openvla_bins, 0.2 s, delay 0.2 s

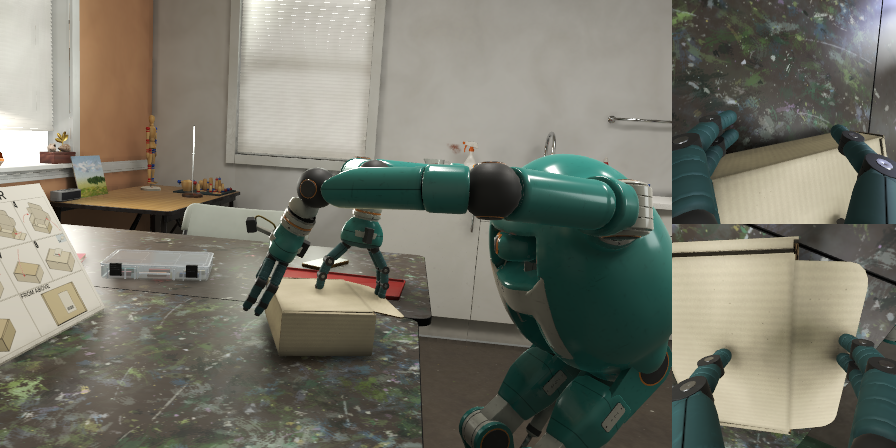R 32 131 1194, -20 97 11, 94 16 30, 119, tips 0 -68 146, 12 68 147, -12 68 146. L -149 124 1083, -49 80 33, -2 -39 92, 104, tips 0 61 145, 12 -59 146, -12 -59 146. Base. Camera 1144, 6 -99 -15

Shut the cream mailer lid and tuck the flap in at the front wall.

130 131 128 123 128 145 254 128 122 128 128 133 128 128 133 128 127 137 134 129 130 125 210 128 128 128 128 128 128 128 128 128 128 128 128
